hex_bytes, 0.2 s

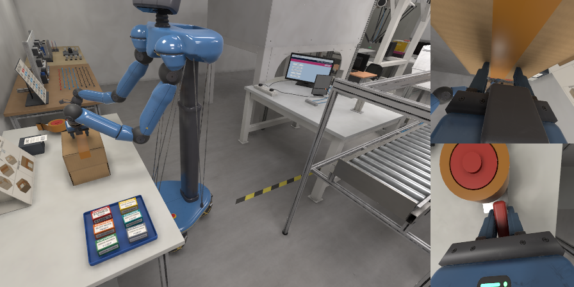R -1017 822 1506, -34 90 -28, -65 -1 76, 26. L -696 659 1071, -30 83 48, -85 0 -52, 56. Base. Camera 870, 3 53 85, 100 -6 0

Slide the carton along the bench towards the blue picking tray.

7987FB8DC815806803FFF8357F76F67F57EE80768A800800800
